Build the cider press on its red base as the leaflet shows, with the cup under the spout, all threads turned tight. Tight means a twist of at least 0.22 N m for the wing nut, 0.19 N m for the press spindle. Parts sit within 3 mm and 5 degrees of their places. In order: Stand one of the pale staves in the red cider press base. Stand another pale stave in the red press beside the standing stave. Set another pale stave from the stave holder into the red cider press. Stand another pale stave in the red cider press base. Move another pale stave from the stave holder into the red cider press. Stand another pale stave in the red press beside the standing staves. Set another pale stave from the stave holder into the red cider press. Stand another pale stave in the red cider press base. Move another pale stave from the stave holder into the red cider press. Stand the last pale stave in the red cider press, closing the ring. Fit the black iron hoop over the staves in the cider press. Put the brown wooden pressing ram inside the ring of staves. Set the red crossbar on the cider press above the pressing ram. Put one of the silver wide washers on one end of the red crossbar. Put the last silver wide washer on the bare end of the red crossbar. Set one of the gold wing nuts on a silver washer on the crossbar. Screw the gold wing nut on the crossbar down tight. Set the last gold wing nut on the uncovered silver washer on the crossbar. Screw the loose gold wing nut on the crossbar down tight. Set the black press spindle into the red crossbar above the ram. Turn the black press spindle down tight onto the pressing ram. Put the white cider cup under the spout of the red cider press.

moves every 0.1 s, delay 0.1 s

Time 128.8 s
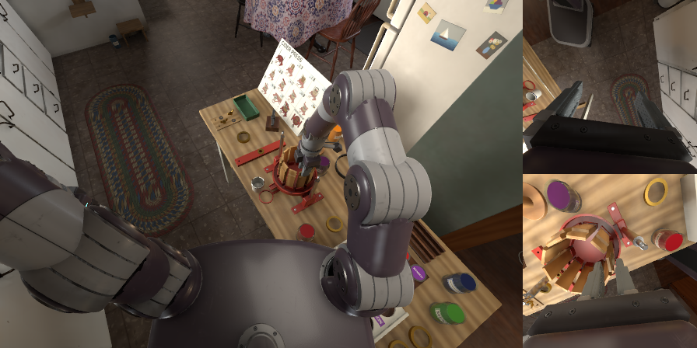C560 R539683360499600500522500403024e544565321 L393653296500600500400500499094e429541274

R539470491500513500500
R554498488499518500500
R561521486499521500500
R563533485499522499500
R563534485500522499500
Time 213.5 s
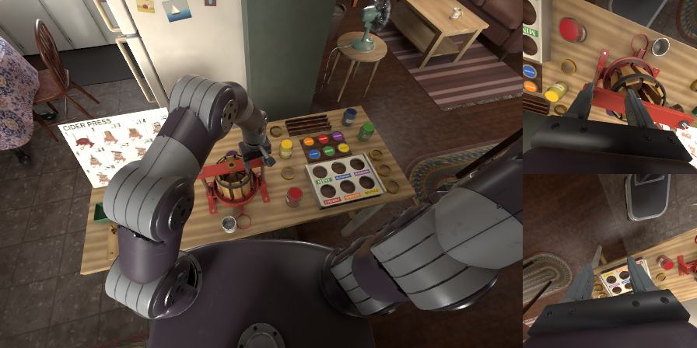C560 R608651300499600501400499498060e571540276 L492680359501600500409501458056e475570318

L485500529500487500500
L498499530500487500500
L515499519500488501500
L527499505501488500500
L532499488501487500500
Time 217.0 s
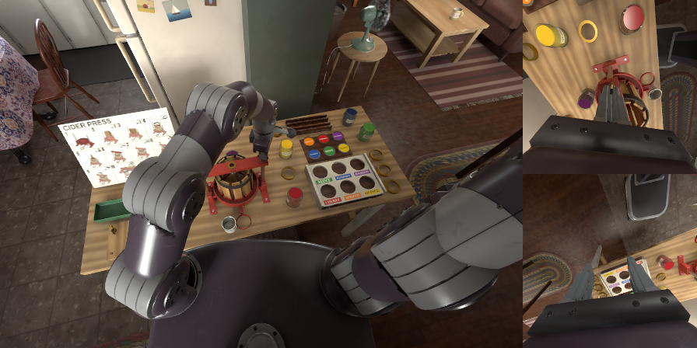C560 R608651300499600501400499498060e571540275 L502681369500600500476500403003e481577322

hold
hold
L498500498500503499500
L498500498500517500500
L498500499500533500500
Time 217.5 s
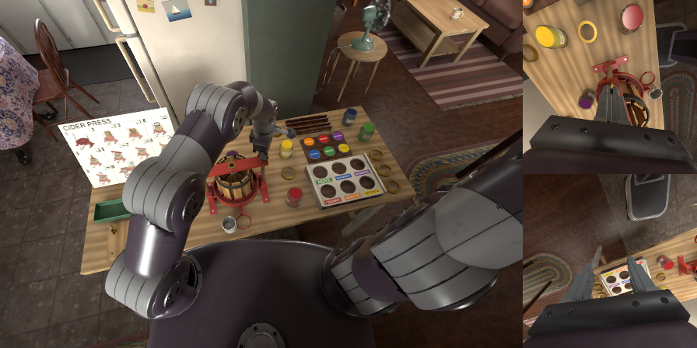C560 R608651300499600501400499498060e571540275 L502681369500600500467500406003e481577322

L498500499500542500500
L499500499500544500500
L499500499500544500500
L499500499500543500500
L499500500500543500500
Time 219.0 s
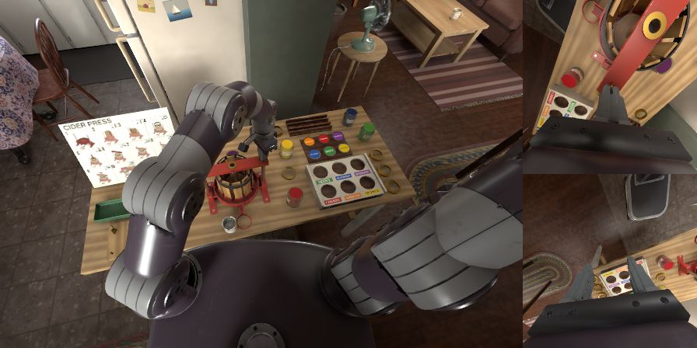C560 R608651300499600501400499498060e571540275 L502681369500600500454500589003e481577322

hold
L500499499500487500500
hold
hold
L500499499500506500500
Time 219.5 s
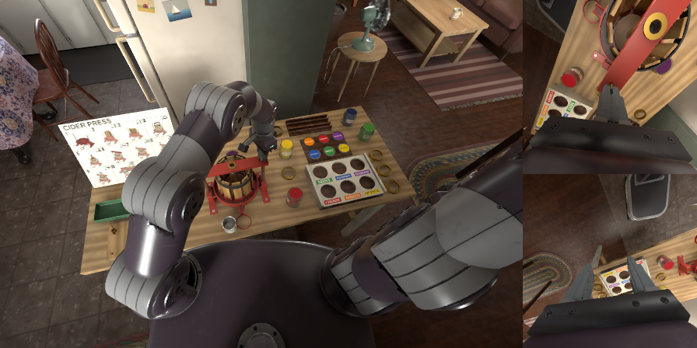C560 R608651300499600501400499498060e571540275 L502681368500600500441500580003e481577322

L500499499500513500500
L500499499500512500500
L500499499500507500500
hold
hold
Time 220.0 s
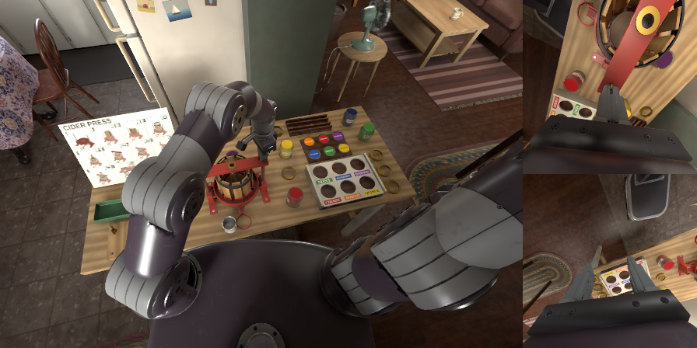C560 R608651300499600501400499498060e571540275 L502681369500600500450500587003e481577322

L499499499500500500500
hold
hold
hold
L500499499500500500517
L500497499500499500500
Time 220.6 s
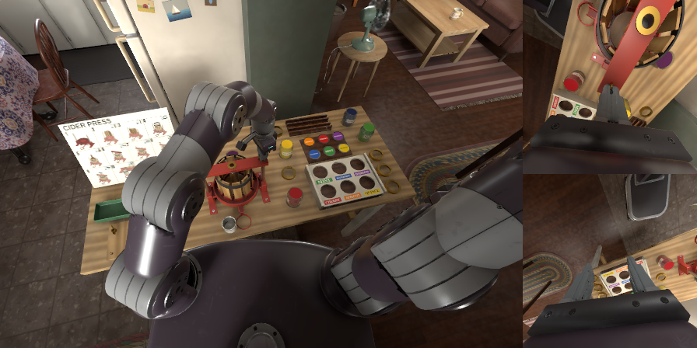C560 R608651300499600501400499498060e571540275 L502681369500600500450500586015e481577322

L500488499
L497479498500499500496
L485477494500496500500
L469481490500493500500
L451492484500489500500
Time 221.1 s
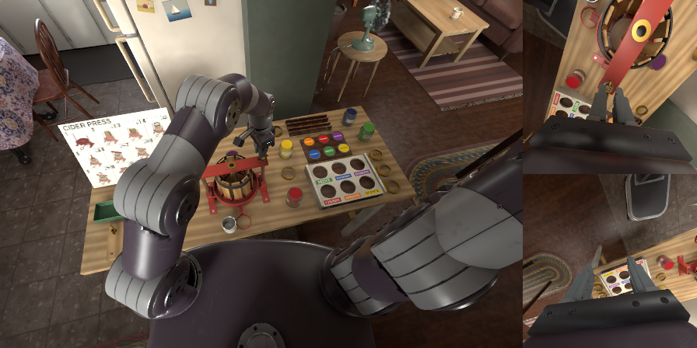C560 R608651300499600500400499498060e571540275 L496672367500600500445500583016e476569319

L439502480500486500500
L434507478500484500500
L433508478500484500500
L433508477499484500500
L432508477499484501500
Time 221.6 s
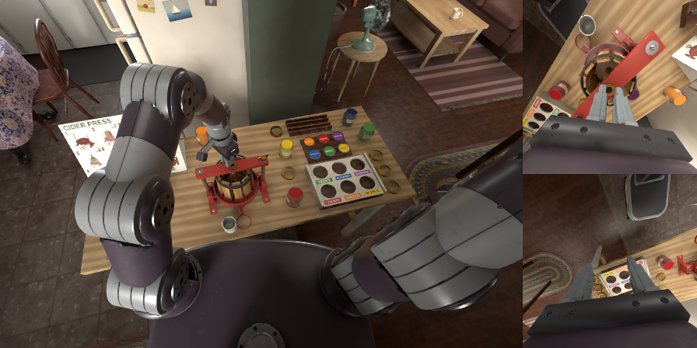C560 R608651300499600501400499498060e571540275 L464675356501600501424500566016e459562315

L432508477500484501500
L432508477500484501500
L432508477500483501500
L432509477499483501500
L432509477499484501500
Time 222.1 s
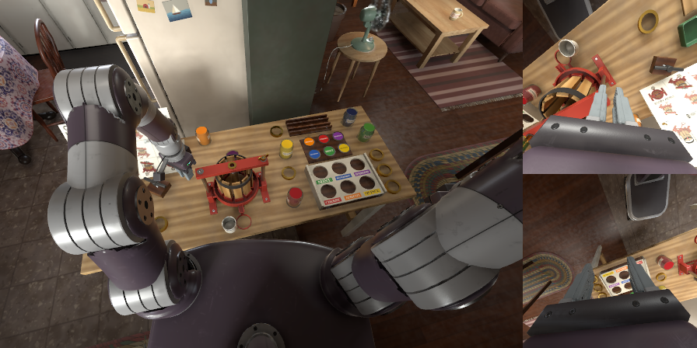C560 R608651300499600501400499498060e571540276 L430679345501600501409501541016e438562312

L433508477500484501500
L433508477500484501500
L433508476500484501500
L432509476499484501500
L433509476499484502500
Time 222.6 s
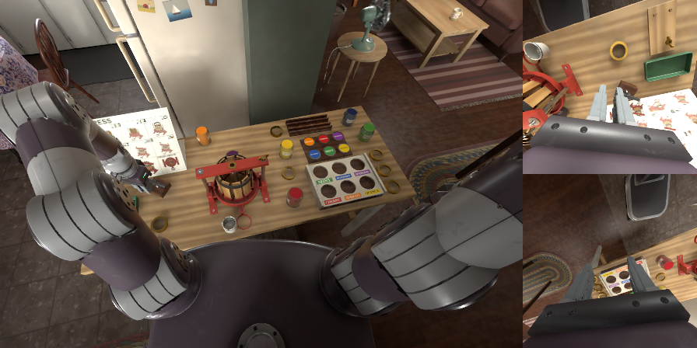C560 R608651300499600501400499498060e572540276 L396684334502600500401501514016e417567305

L433508477500484502500
L433508477500483501500
L433508477500483501500
L435511478499484501500
L445519481499486501500
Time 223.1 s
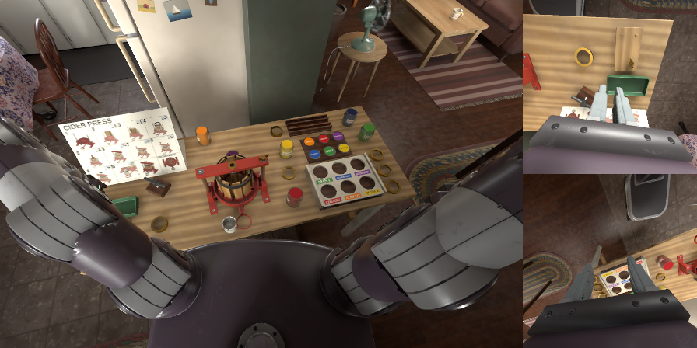C560 R608651300499600501400499498060e572540276 L362689322501600500401501484016e398578297

L458529485500489502500
L475538490500494502500
L488543495
L497545499
L500546500
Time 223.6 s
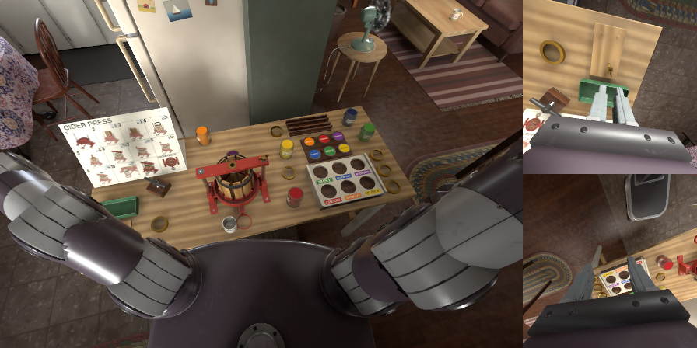C560 R608651300499600501400499498060e572540276 L350708318501600500403501475016e388599296

L501546500
L501545499
L501537499
L501528499
L501515500
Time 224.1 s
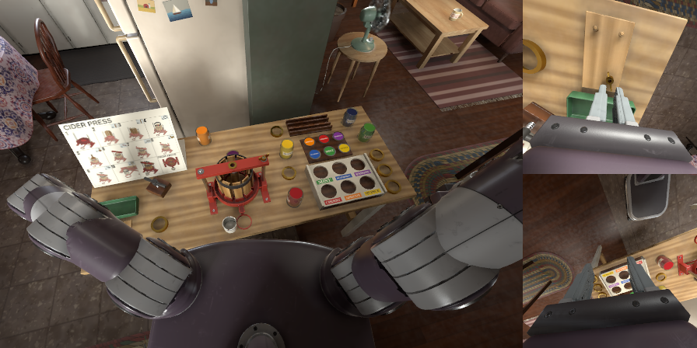C560 R608651300499600501400499498060e572540276 L350728318500600500403500475016e387618297

hold
L501500500
hold
hold
hold
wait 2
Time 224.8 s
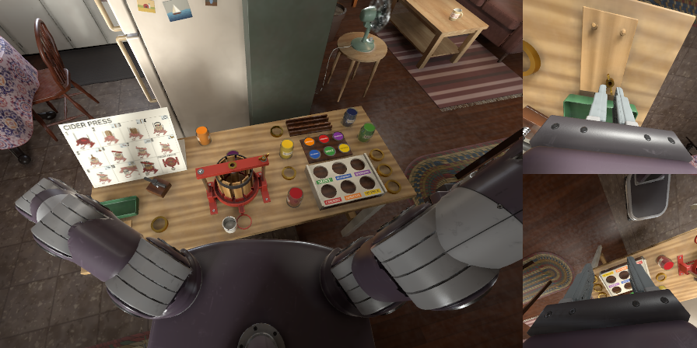C560 R608651300499600501400499498060e572540276 L350730318500600500403500475016e387619297

L502499500
L503499500
L502499500
hold
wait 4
L501500499500494500500
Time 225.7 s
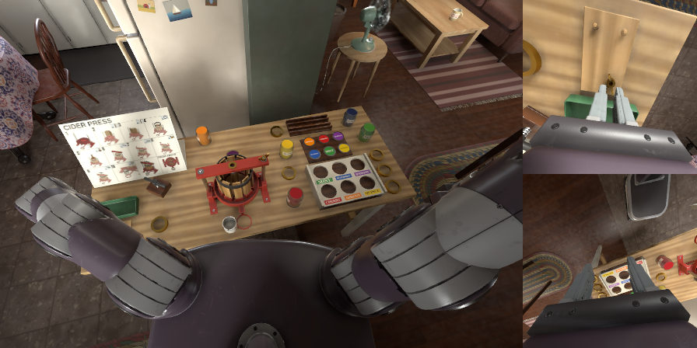C560 R608651300499600501400499498060e572540276 L350730318500600500403500475016e388619297

L501501499500488500500
L500503498500482500500
L500504498500479500500
L500503498500481500500
L501502498500486500500
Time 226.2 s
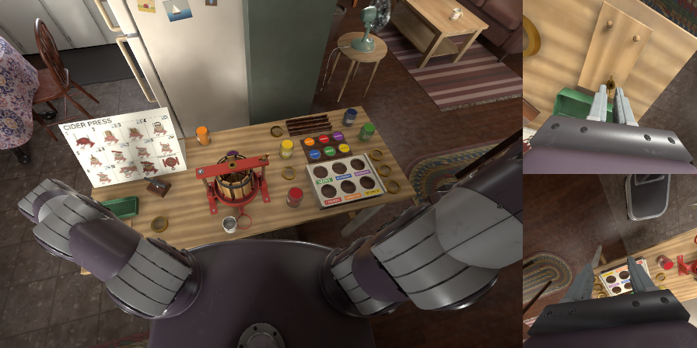C560 R608651300499600501400499498060e572540276 L350732318500600500415500447016e388621296

L501501498500493500500
hold
L500504500
L500509500
L501512499
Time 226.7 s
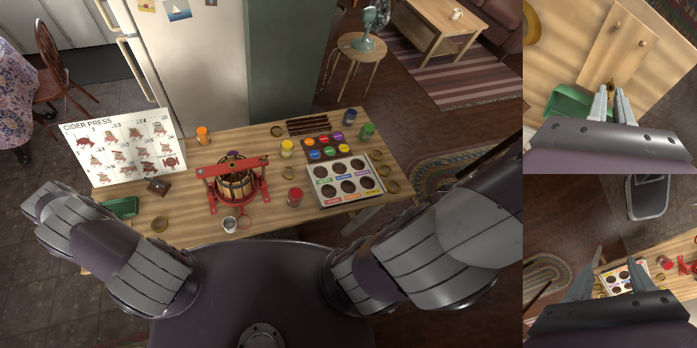C560 R608651300499600501400499498060e572540276 L350734318500600500418500442016e388624296

L501510499501500501484
L501506499
hold
hold
hold
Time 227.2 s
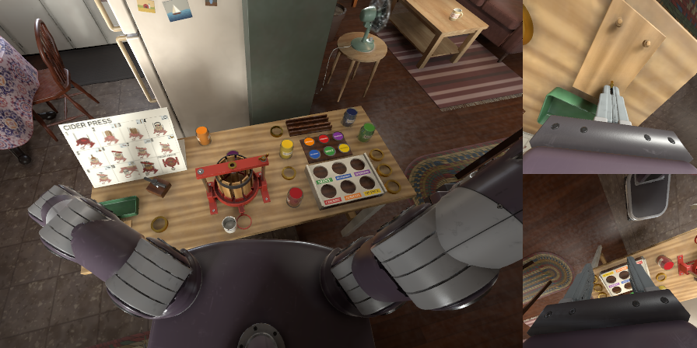C560 R608651300499600501400499498060e572540276 L350737318500600501418500442003e388626296

hold
L501490499
L501478500
L499458501
L501445500
L502435500
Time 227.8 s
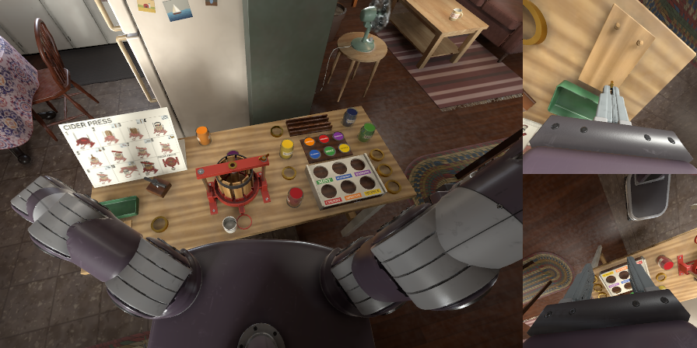C560 R608651300500600501400500498060e572540276 L350723318499600501418500442003e388611296

L506433501
L520439508
L536449515
L550462521
L557472524
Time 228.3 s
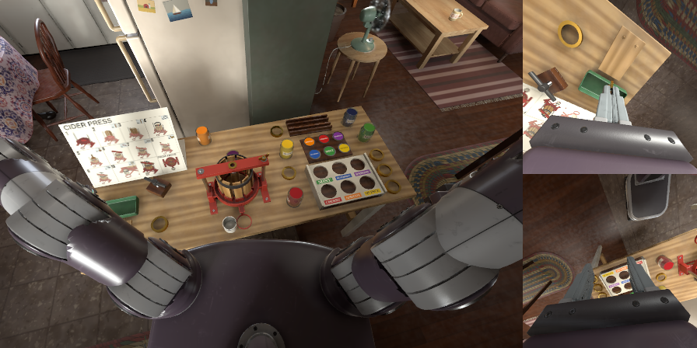C560 R608651300500600501400500498060e572540276 L363695323499600501419499442003e398582299

L560477525
L561477525
L561477525
L561477525
L561478525
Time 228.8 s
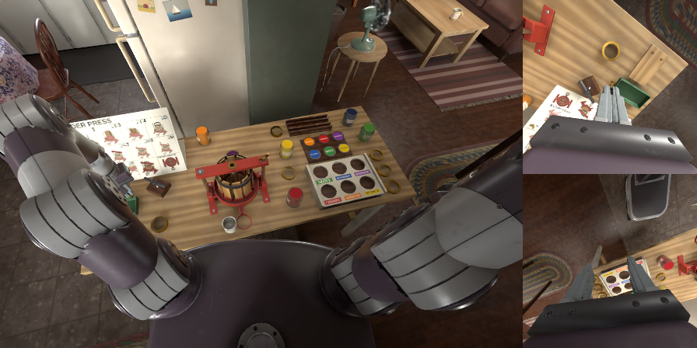C560 R608651300500600500400500498060e572540276 L393683336498600500418499442003e417568306

L561478526
L561478526
L561477525
L561477524
L559479524
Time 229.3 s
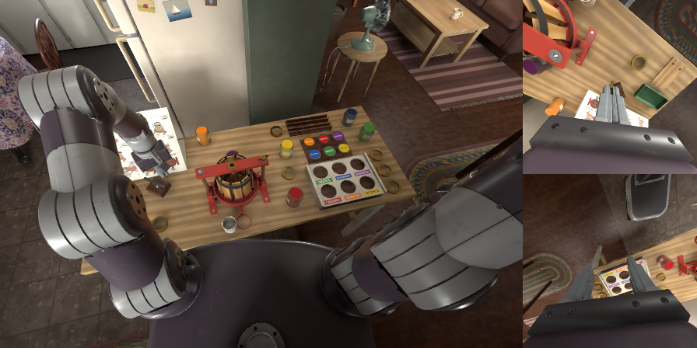C560 R608651300500600500400500498060e571540275 L424672349498600500419499442003e437560310

L554489522
L545501519
L528512512
L512518505
L503513500
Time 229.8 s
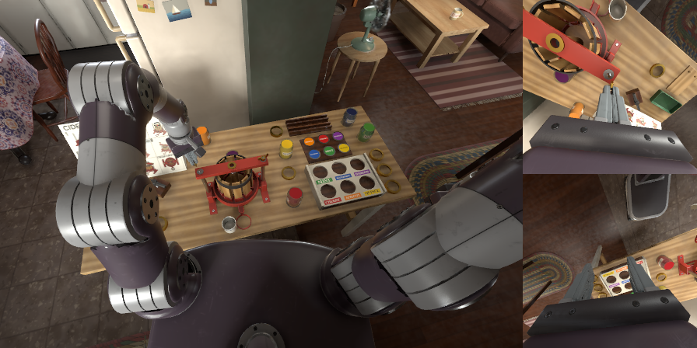C560 R608651300499600501400499498060e571540275 L443674357499600500419499442003e447562315

L500505499
hold
hold
hold
hold
